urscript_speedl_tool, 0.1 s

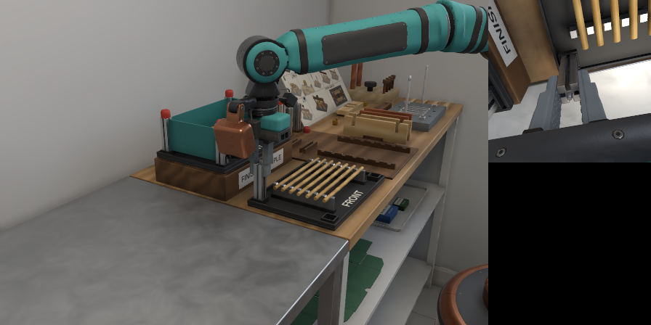R 30 354 876, -1 100 0, 83 0 -56, 19. Base. Camera 439, 0 36 93, 100 1 0

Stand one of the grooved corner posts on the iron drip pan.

speedl(in_tool([0.000, 0.000, 0.000, 0.00, 0.00, 0.00]), a=5)
rq_move(180)
set_base([0.000, 0.000, 0.00])
